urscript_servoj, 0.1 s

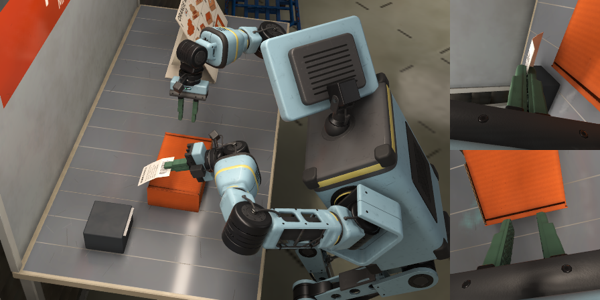R joints 145 28 -92 77 114 -89 -38, 596 -118 964, 1 25 -97, 100 -3 0, 30. L joints 150 31 -109 123 36 -80 13, 607 104 965, 93 -1 -37, -37 -1 -93, 0. Torso joints 265. Base. Camera 358 1262 2213, 6 -71 -70, -99 -14 6
servoj([2.5275, 0.4921, -1.6026, 1.3473, 1.9872, -1.5528, -0.6546]) # right
rq_move(184) # right
servoj([2.6239, 0.5489, -1.8952, 2.1425, 0.6196, -1.3986, 0.2288]) # left
rq_move(255) # left
set_torso([0.265])
set_base([0.000, 0.000, 0.0000])

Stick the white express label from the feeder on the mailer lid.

servoj([2.6163, 0.3856, -1.8516, 2.1329, 0.6639, -1.5098, 0.3037]) # left
